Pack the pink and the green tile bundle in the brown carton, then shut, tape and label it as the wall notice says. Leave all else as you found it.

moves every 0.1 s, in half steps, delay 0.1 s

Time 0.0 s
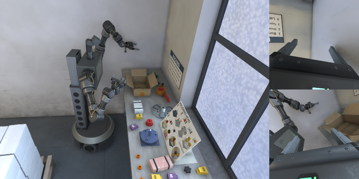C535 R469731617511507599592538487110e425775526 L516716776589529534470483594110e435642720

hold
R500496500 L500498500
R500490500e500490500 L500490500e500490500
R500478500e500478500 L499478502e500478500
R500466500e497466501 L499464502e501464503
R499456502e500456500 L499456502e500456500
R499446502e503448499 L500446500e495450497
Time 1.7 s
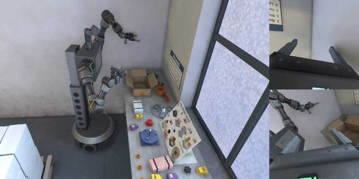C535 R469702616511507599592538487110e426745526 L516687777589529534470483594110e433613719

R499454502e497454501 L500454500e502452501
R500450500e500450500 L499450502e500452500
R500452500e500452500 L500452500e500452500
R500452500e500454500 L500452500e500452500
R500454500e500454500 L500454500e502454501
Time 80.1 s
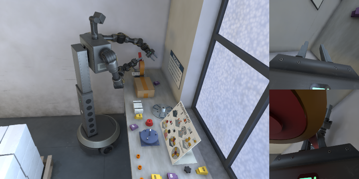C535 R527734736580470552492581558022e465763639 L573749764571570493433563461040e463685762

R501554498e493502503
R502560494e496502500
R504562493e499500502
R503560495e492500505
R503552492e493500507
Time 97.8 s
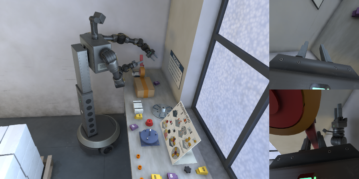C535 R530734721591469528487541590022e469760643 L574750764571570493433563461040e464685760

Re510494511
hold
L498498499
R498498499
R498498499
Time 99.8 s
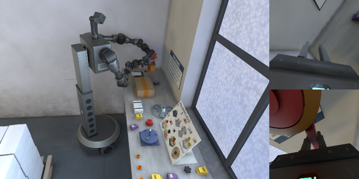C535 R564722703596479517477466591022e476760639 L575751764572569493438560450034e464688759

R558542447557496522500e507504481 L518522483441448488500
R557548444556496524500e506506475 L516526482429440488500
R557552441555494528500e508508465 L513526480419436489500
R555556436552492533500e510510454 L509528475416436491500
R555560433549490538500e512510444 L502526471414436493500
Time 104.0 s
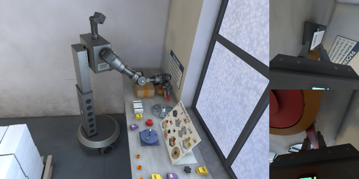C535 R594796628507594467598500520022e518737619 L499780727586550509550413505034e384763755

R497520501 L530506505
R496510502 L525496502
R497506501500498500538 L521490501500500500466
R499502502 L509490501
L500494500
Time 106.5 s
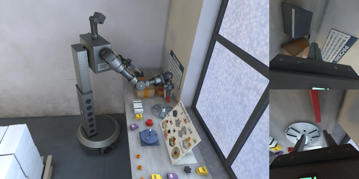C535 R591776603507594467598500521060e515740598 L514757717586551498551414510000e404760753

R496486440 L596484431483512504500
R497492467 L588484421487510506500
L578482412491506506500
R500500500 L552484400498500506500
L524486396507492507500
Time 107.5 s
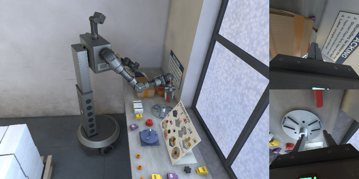C535 R591774595507594467598500521060e514740594 L525751680580559508559420509000e448735743

L483500486505494503500
hold
hold
hold
hold
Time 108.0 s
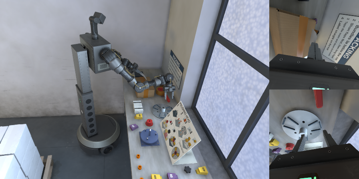C535 R591774595507594467598500521060e514740594 L523751678579560512560420509000e451733741

L500516500500502500500
L500534500
L501548503
L501548503
L500546500
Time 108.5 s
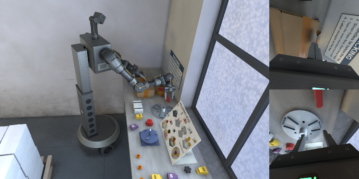C535 R591774595507594467598500521060e514740594 L523759678579560511560420509000e449734742

L500544500
L498544499
L499544502
L500542500
L499536502500500500514
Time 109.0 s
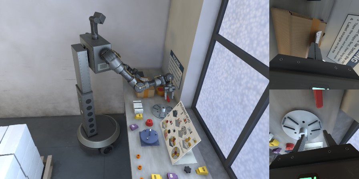C535 R591774595507594467598500521060e514740594 L523770678579560511560420509000e448736742

L500520500
L502506501
L503498499
L500496500
hold
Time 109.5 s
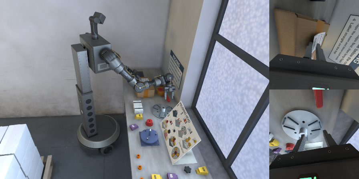C535 R591774595507594467598500521060e514740594 L523772678579560511560420509014e448736742

L498496499
L485496498
L467494496
L458492495
L458494495
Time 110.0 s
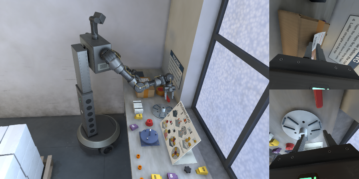C535 R591774595507594467598500521060e514740594 L518771677579560511560420509014e449734743

L472496496
hold
hold
hold
L517500499500508504486
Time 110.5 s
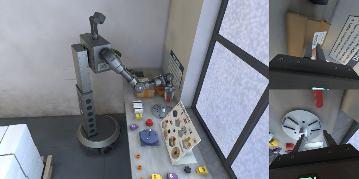C535 R591774595507594467598500521060e514740594 L515770677579560511560420509014e451732744

L535500501501516510500
L546502506500520512500
L544504509500520512500e429578459
L532516509
L518526505
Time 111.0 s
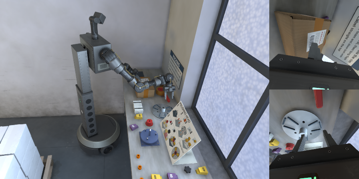C535 R591774595507594467598500521060e514740594 L524771678574567501567426500000e436748738

L509522501500502500500
L504508500
L506492502
L514482504
L534482505
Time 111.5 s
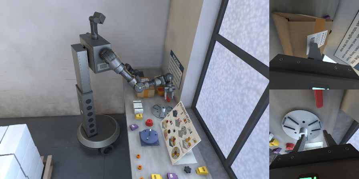C535 R591774595507594467598500521060e514741594 L526772678574567500567426500000e436749737

L548492507
L543510506
L527522503
L511520502
L504506500
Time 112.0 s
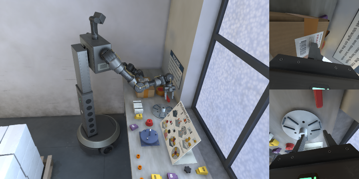C535 R591774595507594467598500521060e514740594 L534774679574567500567426500000e438748733

L511492502
L521482504
L542482505
L552492507
L543508506
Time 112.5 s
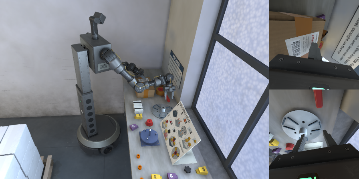C535 R591774595507594467598500521060e514741594 L541771680574567500567426500000e441746729

L526520505
L509518504
L503506502500500500540
L500484504500500500540
L495462511500500500540
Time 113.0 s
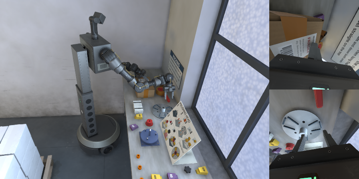C535 R591774595507594467598500521060e514740594 L544773681574567500567426500000e442745728

L481438530500500500540
L465424551500500500535
L453418565
L450418570
L457432563
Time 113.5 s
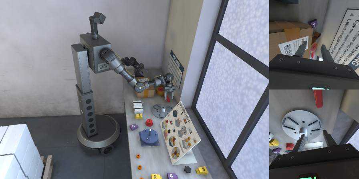C535 R591774595507594467598500521060e514740594 L536755693574567500567426500050e436749733

L468448546
L484472525
L494488510
hold
hold
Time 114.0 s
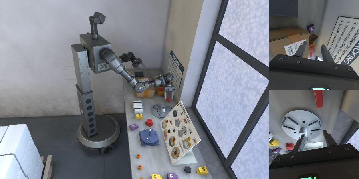C535 R591774595507594467598500521060e514740594 L532749699574567500567426500050e433752730

hold
hold
hold
hold
hold
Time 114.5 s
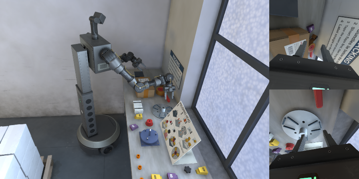C535 R591774595507594467598500521060e514740594 L532749699574567500567426500050e433752730

hold
hold
hold
hold
hold
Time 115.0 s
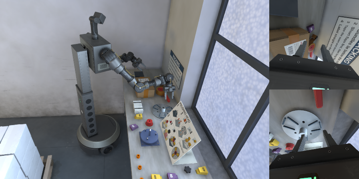C535 R591774595507594467598500521060e514740594 L532749699574567500567426500050e433752730

done
